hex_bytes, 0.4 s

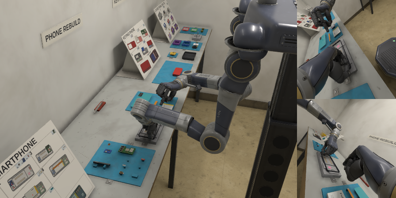R 82 758 1295, -51 67 -53, -47 -74 -48, 0, tips 21 44 80, 18 47 124, 6 43 74, -10 41 66, -22 39 60. L 40 830 1115, 4 100 -2, -28 -1 -96, 0, tips 17 -35 106, 19 -55 108, 6 -43 70, -10 -41 63, -21 -39 57. Base. Camera 849, 1 49 87, 100 -2 0

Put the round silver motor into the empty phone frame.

800800800800800800FFF8008008008008008008008008008008008008008008007FD805805800800800F3D80184780E7FF7BE80B800800800800800800800800800800800800
